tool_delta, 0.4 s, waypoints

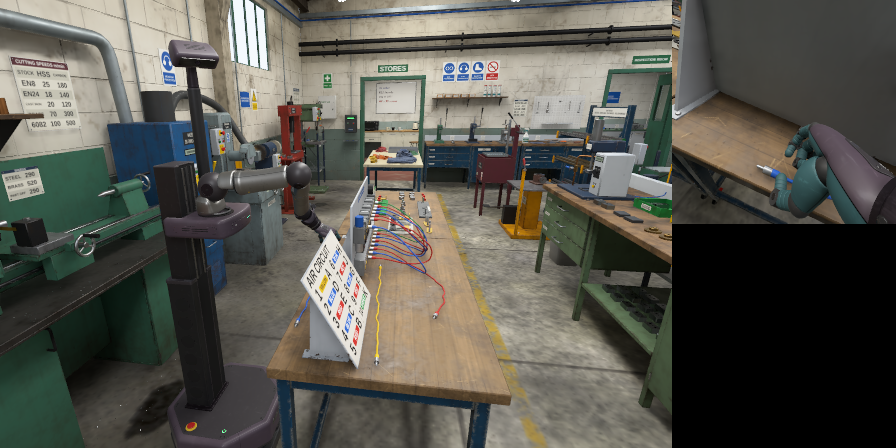R -40 655 1707, 6 94 33, 98 0 -18, 14, tips 17 27 106, 17 68 108, 6 44 74, -10 40 66, -22 39 59. Base. Camera 709, -1 31 95, 100 2 0

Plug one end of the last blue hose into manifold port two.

R489505529500500500501t499499500i500500500m500500500r500500500l500500500 B500500500
